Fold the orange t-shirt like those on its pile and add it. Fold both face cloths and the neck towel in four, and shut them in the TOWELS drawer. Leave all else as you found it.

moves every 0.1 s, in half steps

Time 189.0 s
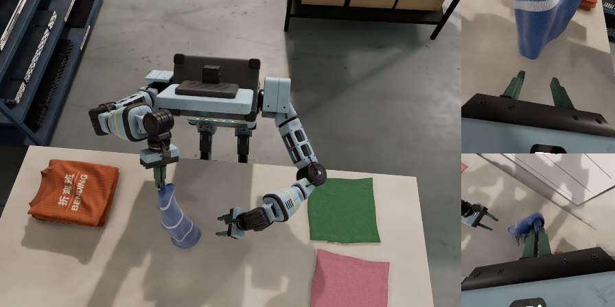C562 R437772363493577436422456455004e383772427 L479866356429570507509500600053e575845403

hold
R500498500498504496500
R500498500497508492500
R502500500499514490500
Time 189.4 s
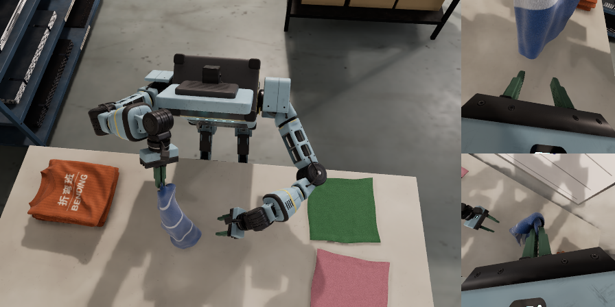C562 R437772363494576436419459459004e382772427 L479866356429570507509500600053e575845403

R502500500499518486500
R502498498498522482500
R502498498498526478500
R502498500498528476500
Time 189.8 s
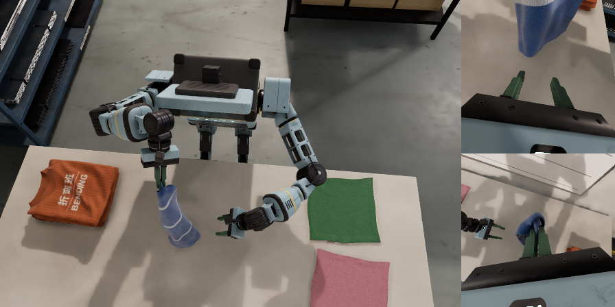C562 R438772363494577436408471474004e383772426 L479866356429570507509500600053e575845403

R502498500496528476500
R502496500496528478500
R502498500498528478500
R502498500498526476500
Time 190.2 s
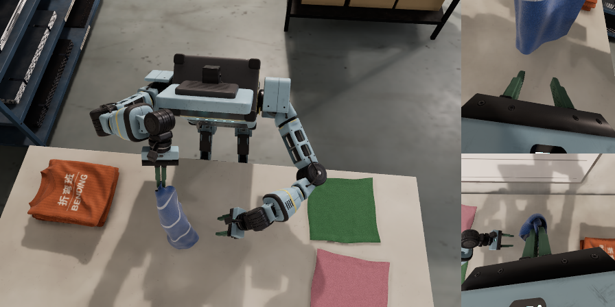C562 R438771363493576436401486494004e384772426 L479866356429570507509500600053e575845403

R502498500498526476500
R502498500498526476500
R502498500498526478500
R502498500498528478500
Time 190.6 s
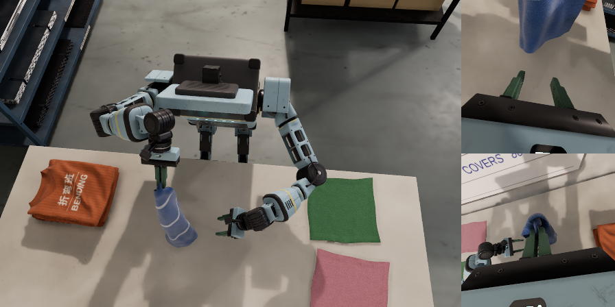C562 R439771362494576436401504514004e384772426 L479866356429570507509500600053e575845403

R502498500498528478500
R502498500498526478500
R502498500498526476500
R504498500498528476500
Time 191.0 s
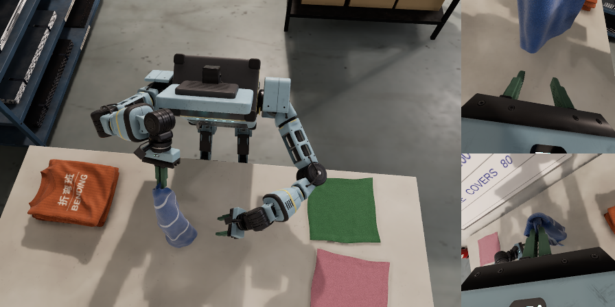C562 R439771362494577436408521533004e385772425 L479866356429570507509500600053e575845403

R504498500498528478500
R504498500498528478500
R502498500496526478500
R500500500496526476500
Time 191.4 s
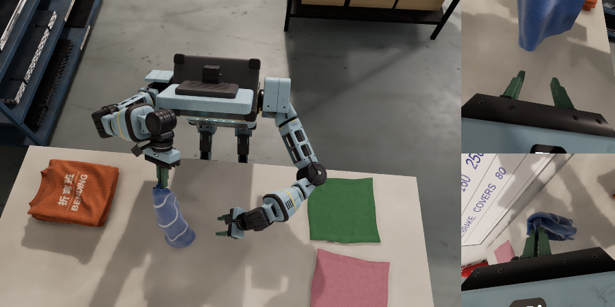C562 R440770362494576436421536550004e386772425 L479866356429570507509500600053e575845403

R500500500498528476500
R502498500498528478500
R504498500498526478500
R502498500498526478500
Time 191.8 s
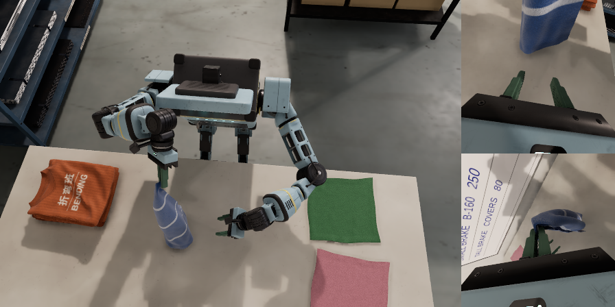C562 R440770362494576436439549563004e386773425 L479866356429570507509500600053e575845403

R502500500498526478500
R502498500498528478500
R502498500498528478500
R502498500498526476500e498496504
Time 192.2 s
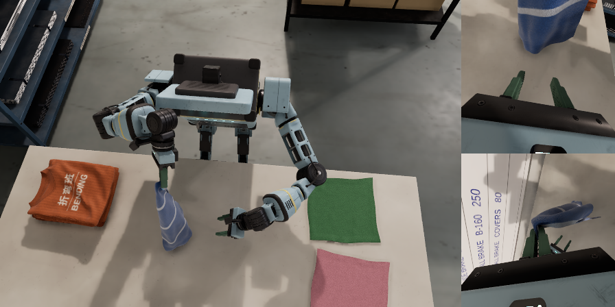C562 R441770362494576436462558572004e387773424 L479866356429570507509500600053e575845403

R502500500498526476500
R502498502498528478500
R504498500498528478500
R504498500498526478500
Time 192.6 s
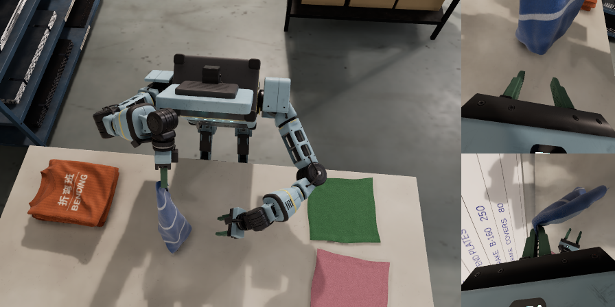C562 R441770362494576436488563576004e387772424 L479866356429570507509500600053e575845403

R502498500498526478500
R502498500498526478500
R502498500498526478500
R502498500498526478500
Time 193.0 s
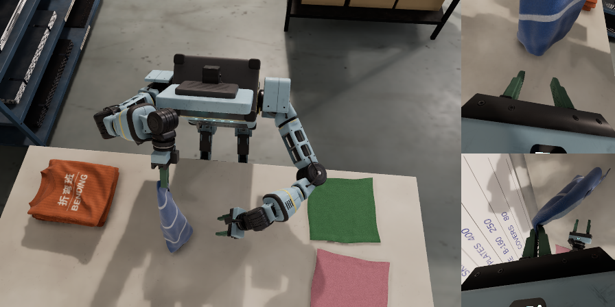C562 R442769362494576436513564575004e388772424 L479866356429570507509500600053e575845403

R502498500498526478500
R502500500498524480500
R502500500498522482500
R502500500499518486500
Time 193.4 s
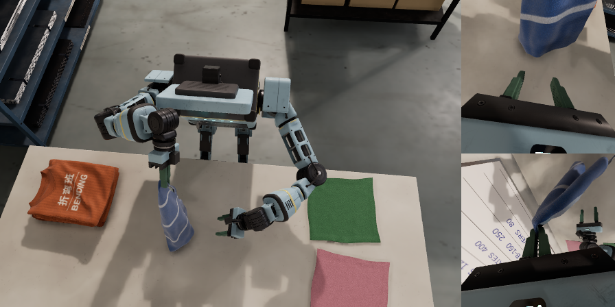C562 R442769362494577436535562570004e388773424 L479866356429570507509500600053e575845403

R500498500499512490500
hold
hold
R500500500
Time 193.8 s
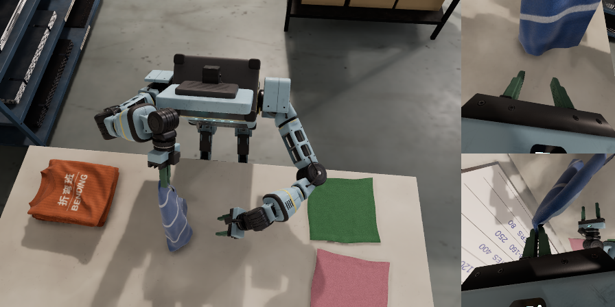C562 R442769362494577436539561569004e389773424 L479866356429570507509500600053e575845403

hold
hold
hold
hold
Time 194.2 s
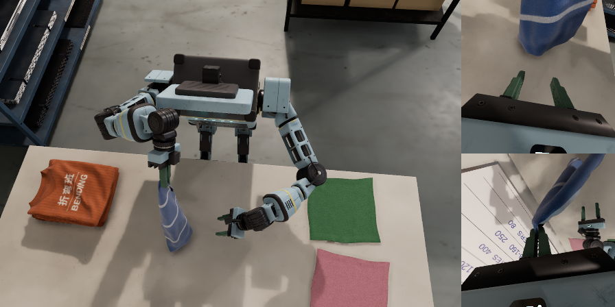C562 R442769362494577436539561569004e389773424 L479866356429570507509500600053e575845403

hold
hold
hold
hold
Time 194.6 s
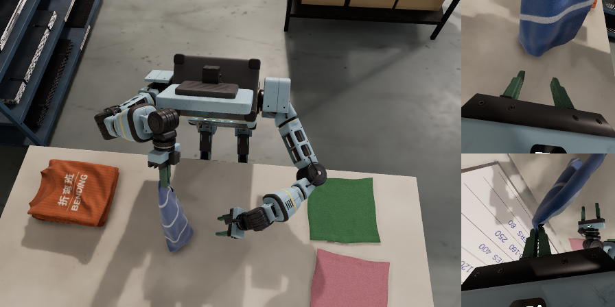C562 R442769362494577436539561569004e389773424 L479866356429570507509500600053e575845403

hold
hold
hold
hold
hold
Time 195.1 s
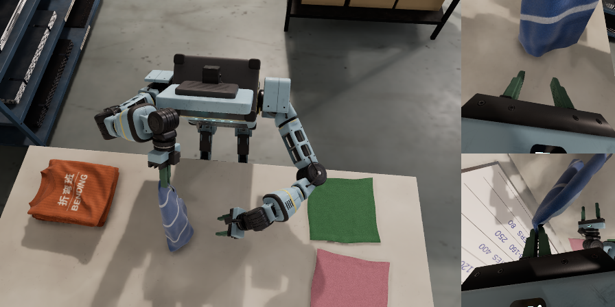C562 R442769362494577436539561569004e389773424 L479866356429570507509500600053e575845403

hold
hold
hold
hold
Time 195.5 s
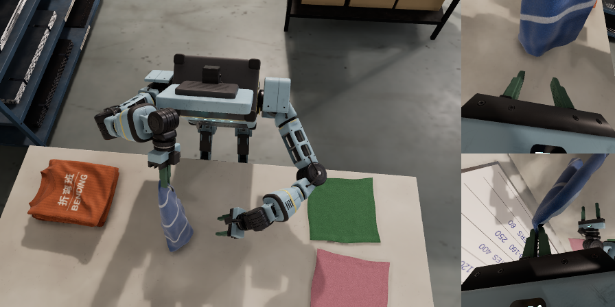C562 R442769362494577436539561569004e389773424 L479866356429570507509500600053e575845403

hold
hold
hold
hold
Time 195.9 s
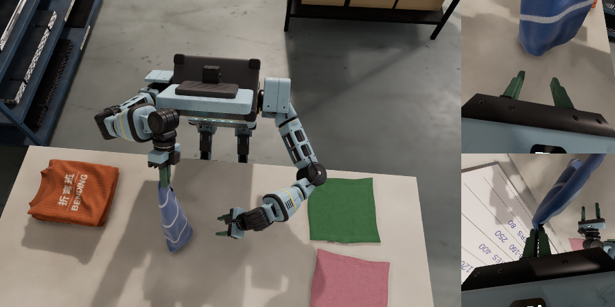C562 R442769362494577436539561569004e389773424 L479866356429570507509500600053e575845403

hold
hold
hold
hold
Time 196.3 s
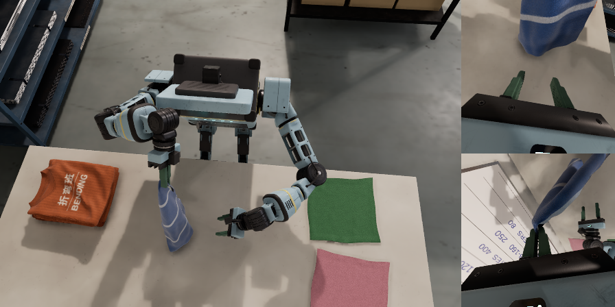C562 R442769362494577436539561569004e389773424 L479866356429570507509500600053e575845403

hold
hold
hold
hold
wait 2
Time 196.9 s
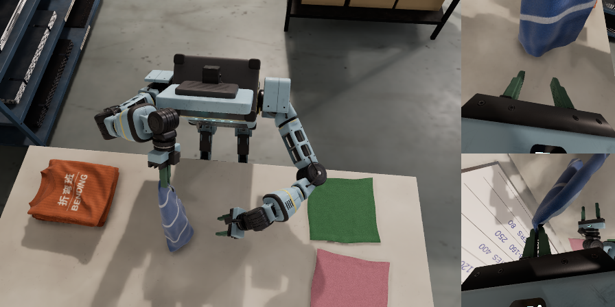C562 R442769362494577436539561569004e389773424 L479866356429570507509500600053e575845403

hold
hold
hold
hold
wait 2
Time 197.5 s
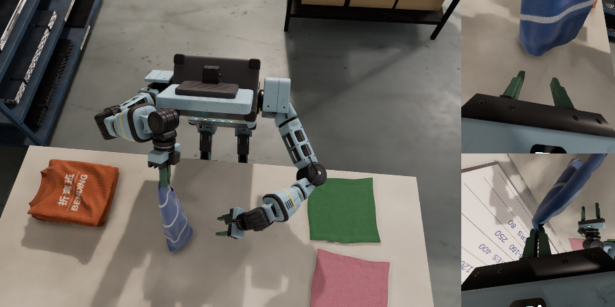C562 R442769362494577436539561569004e389773424 L479866356429570507509500600053e575845403

hold
hold
hold
hold
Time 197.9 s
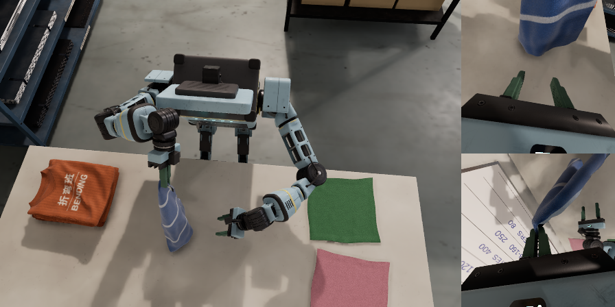C562 R442769362494577436539561569004e389773424 L479866356429570507509500600053e575845403

hold
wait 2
L501498506500496500500
L499496514500492502500e519494508
L500494522498486502500
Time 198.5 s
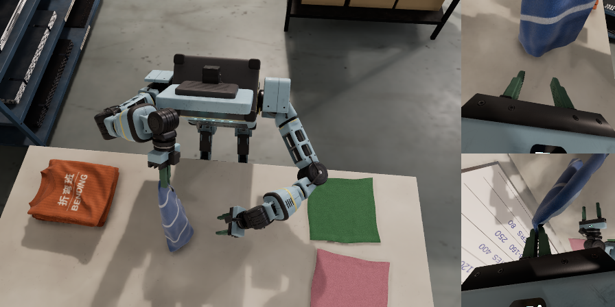C562 R442769362494577436539561569004e389773424 L479866357428569504507500600053e576844404

L501492530498480502500
L500494536498474502500
L496492539498472502500
L494492541498472502500
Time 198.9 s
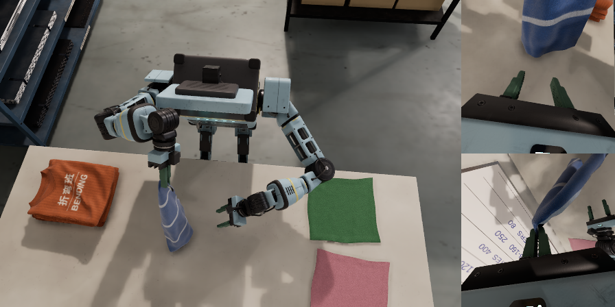C562 R442769362494577436539561569004e388773424 L479864364428568490488502599053e584844408

L492494539500470502500
L490494537500470502500
L489494535498470502500
L487496533498472502500
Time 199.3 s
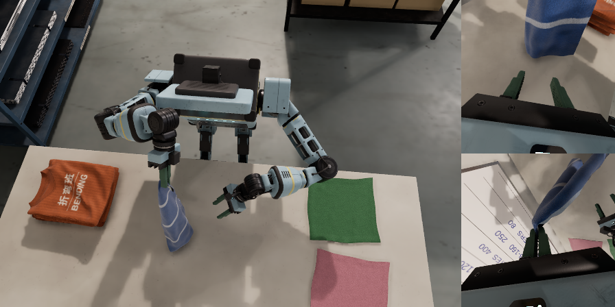C562 R442769362494577436539561569004e388772424 L477863372431567473466503594053e587844410

L487498531498472504500
L485498530500470504500
L485498528500470502500e471514487
L484498524498470502500
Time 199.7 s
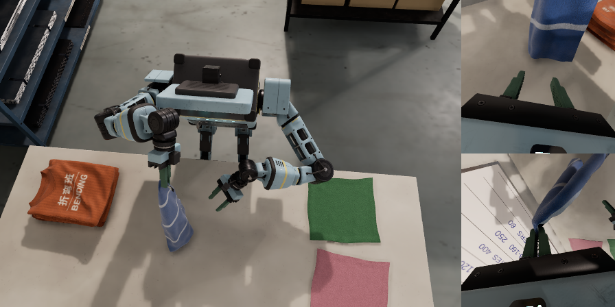C562 R442769362494577436539561569004e389772424 L474862379437566458446503584053e582848409

L484498520498470502500
L484500518500470502500
L481500516498470502500
L479502514498470502500
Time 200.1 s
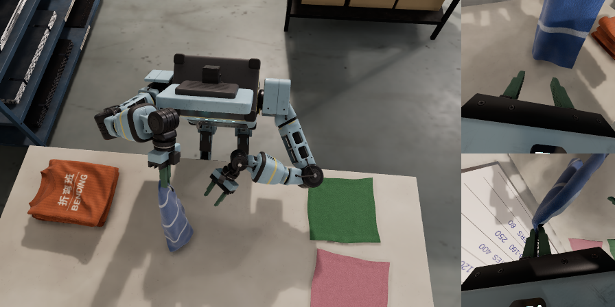C562 R442769362494577436539561569004e389772424 L470862383447564444429503570053e572853405

L475504514498470502500
L473504515498470502500e422514482
L469506515498470500500
L467506515498470500500
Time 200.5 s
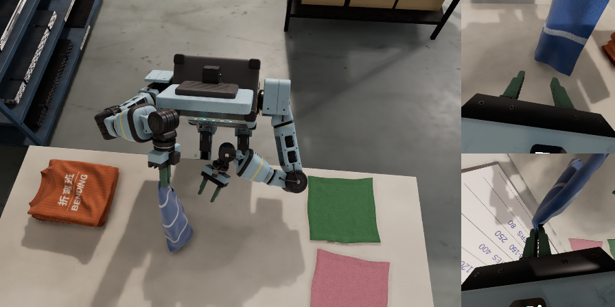C562 R442769362494577436539561569004e389773424 L465863386461562432415503552053e555857402

L463508516498470502500
L461510516498470502500
L459512516500470502500e412500501
L455514516500472502500e417438476
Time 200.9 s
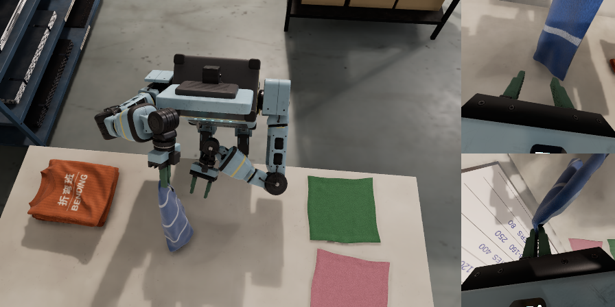C562 R442769362494577436539561569004e389773424 L456865390476561424405502531053e535859402

L453514515498472502500e418376458
L455516510498470500500e411370471
L455516510500470502500e409402497
L457514510500472502500e417434512
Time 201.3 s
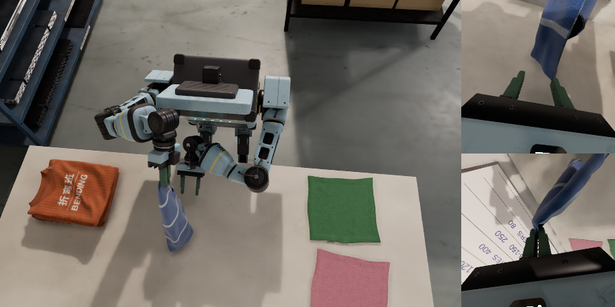C562 R442769362494577436539561569004e389773424 L446868392493558419400501509053e516835397

L461512508500478502500e430458519
L470512505500484502500e449478517
L478508504502488502500e467488513
hold
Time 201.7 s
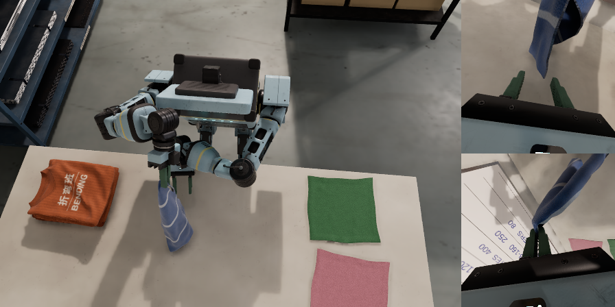C562 R442769362494577436539561569004e389773424 L439870393504558419400500495053e504829400

L496500500
hold
hold
hold
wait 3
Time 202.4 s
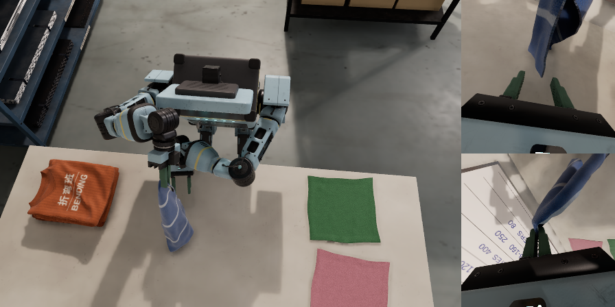C562 R442769362494577436539561569004e388772424 L439870393504558419400500495053e504829401

L500504496
L499508490e500488498
L500512484e500482498
L500514478e502484498
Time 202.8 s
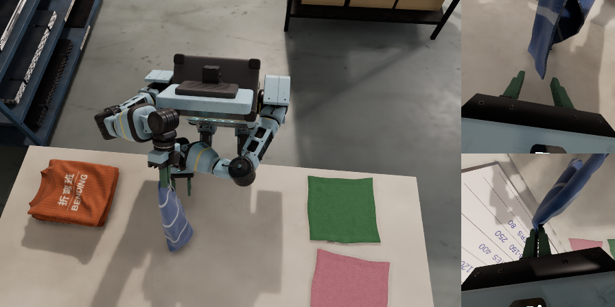C562 R442769362494576436539561569004e389773424 L439872391504558419400500495053e504827400

L499518474e504496498
L499520472e506504497
L499520472
L500516476
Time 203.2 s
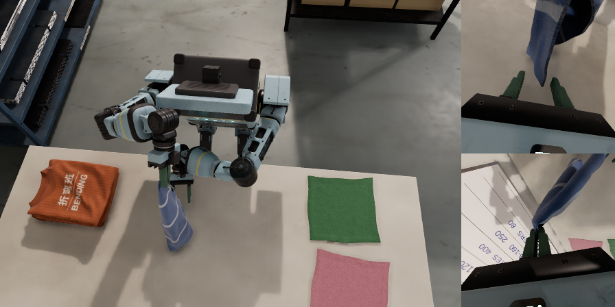C562 R442769362494577436539561569004e389772424 L439876385504558419400500495053e505827400

L500514482
L499508488
L499504494
hold
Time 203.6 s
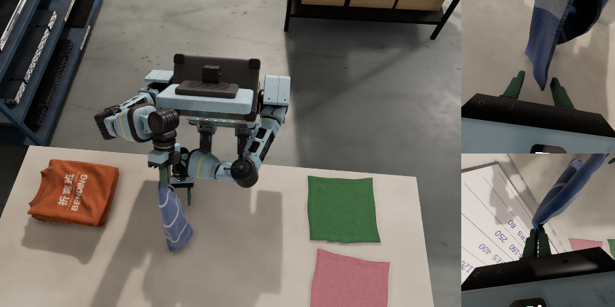C562 R442769362494577436539561569004e389772424 L439878383504558419400500495053e506828399

hold
hold
L500500500498500498482
hold
L500500500500500500500
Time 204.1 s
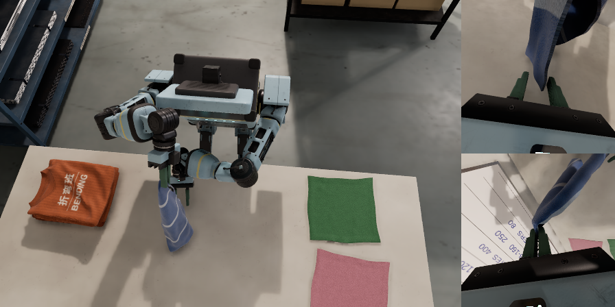C562 R442769362494577436539561569004e388772424 L439878382504558418400500495035e506828400

hold
L500500500500500500479
L500500500500500500500
hold
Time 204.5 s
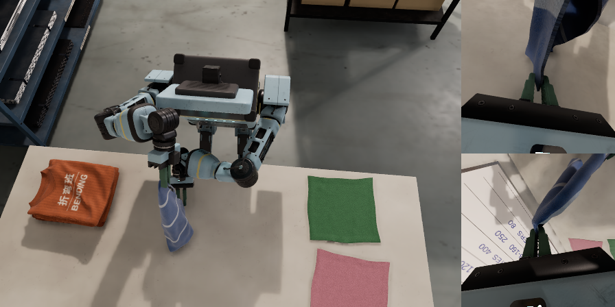C562 R442769362494577436539561569004e388772424 L439878382504558419400500495014e506828399

hold
L500500500500500500493
L500500500500500500493
L500500500500500500495
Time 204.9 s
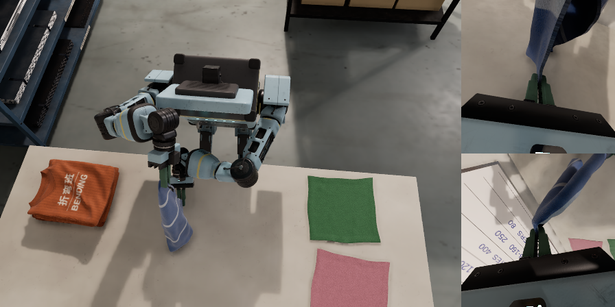C562 R442769362494577436539561569004e388772424 L439878382504558419400500495003e506828399

hold
hold
hold
hold
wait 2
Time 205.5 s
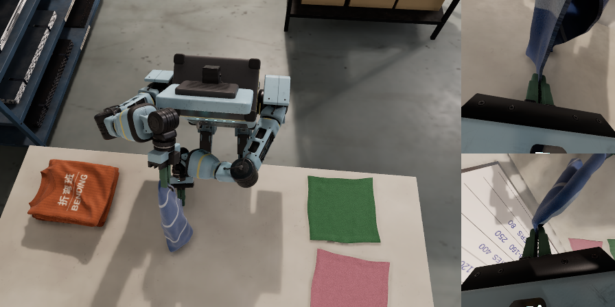C562 R442769362494577436539561569004e388772424 L439878382504558419400500495003e506828399

R498502502 L508494499502504498500
R494504505502500500500 L518488496504508496500
R491506507504498502500 L529482493503512492500
R487510509504498502500e483498510 L539478492505516487500
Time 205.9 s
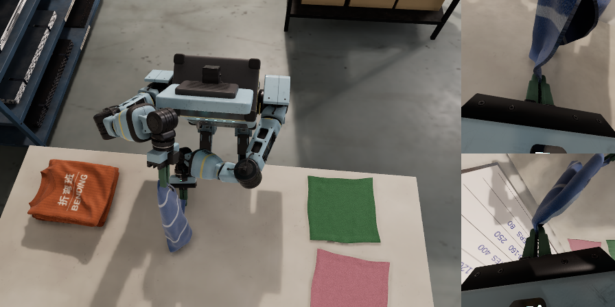C562 R441770363494577437538560570004e387773424 L442876382502559419400503501003e511825397

R485512512504496502500e477496512 L547472489507520485500e558458476
R483514514506496501500e477498512 L553470489506522483500e566454479
R481516514508496501500 L555468491508524483500e569456485
R481516514508496501500 L555468491508524483500
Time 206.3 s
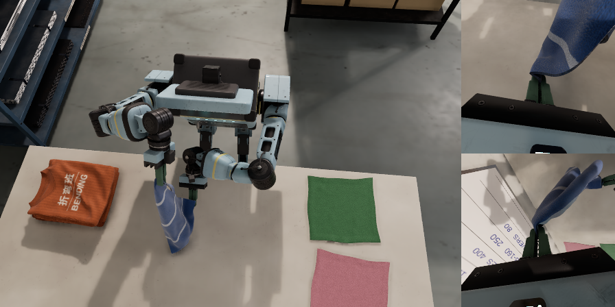C562 R438773366495580440535558574004e382773426 L453869380496564423403514517003e525817393

R481516514506496501500 L555466489508524483500
R483518514506496501500 L553468491506524481500
R483518514508494503500 L551466491506524481500
R481518514508494503500e479502512 L549466491508524483500e573458507
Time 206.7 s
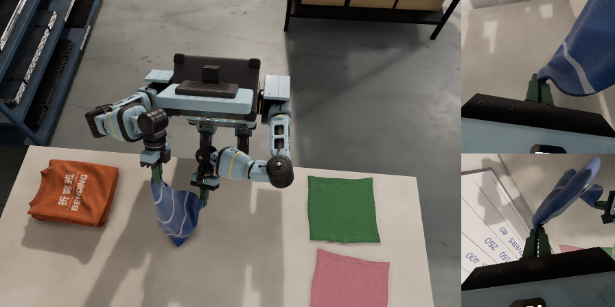C562 R434777368496582443531555577004e378775427 L465862377491569428410526535003e541808392

R481520514508496501500e476496520 L551466491508524483500e573458511
R481520516508496501500e475502516 L552466493508524483500e574462515
R480520518508494503500 L550466493508524483500
R479520516508494503500 L549464491508526481500
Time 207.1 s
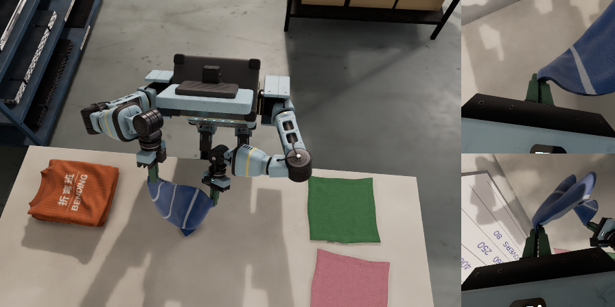C562 R430781372497585447527552581004e373776430 L476855376488574434421533552003e557800395

R481524516508496503500 L551466491508526481500
R481524516506496501500 L551466491506524483500
R481524516506494501500 L548466493506524483500
R481524516508494503500 L548464495508526481500
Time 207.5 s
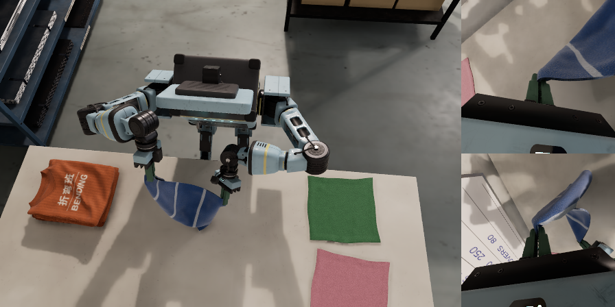C562 R425786375497587451524548584004e368779432 L487847374486580441437539568003e571795401

R483526516508494503500 L548462495508526481500
R485526513508494503500e479504516 L546460494506524481500e543478530
R485528512508494503500e478498522 L544458496508524481500e539478528
R485528512506494501500e481504516 L542458498508524481500e533482525
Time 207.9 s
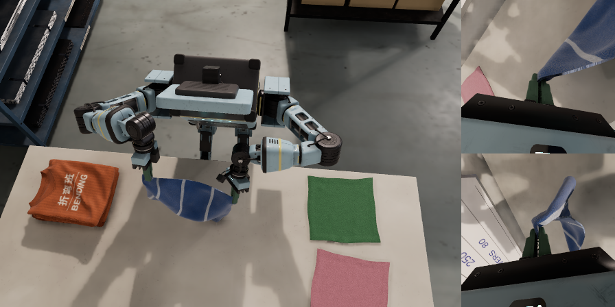C562 R422792378497590456519544588004e364780434 L497838373487585449457542580003e581791407

R487530511506496501500 L542456498508524481500e531484525
R489532509508496503500 L540452496508524483500e524484524
R491534509508494503500 L538448496508526483500
R489536509506494503500 L538448498506526481500
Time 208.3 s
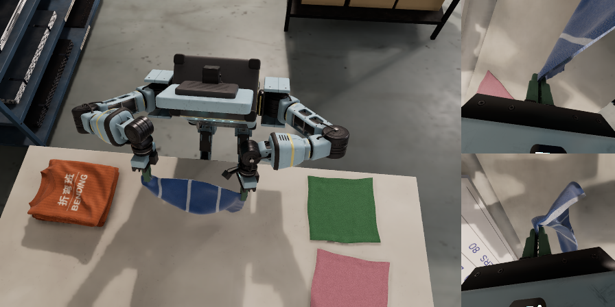C562 R420799380497592460515540590004e361783436 L506828373489590457478540589003e587788412

R489536507506494501500 L536446498506524481500
R491536507508494501500 L534444499508524481500
R493534507506496503500 L532448499508522483500
R494530505504496504500 L526454499507520485500
